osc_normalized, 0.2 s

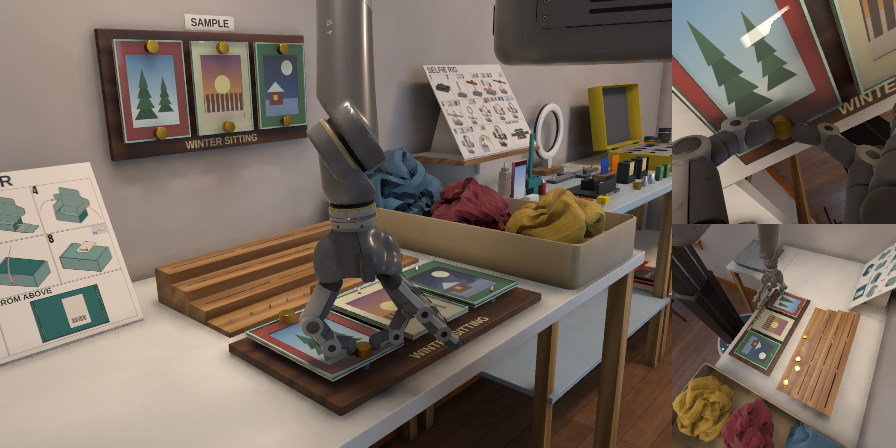R 349 48 43, -4 -4 -100, -74 -67 6, 17, tips 0 -23 157, 30 119 162, 0 18 158, -30 116 164. Camera 16 666 401, 50 -83 -25, -86 -51 -3

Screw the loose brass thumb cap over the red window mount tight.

[0.002, 0.002, 0.000, 0.000, 0.000, -0.166, 0.97, 0.000, 0.017, 0.000, 0.000, -0.041, 0.032, 0.000, -0.013, 0.004, 0.000, -0.034, 0.027]
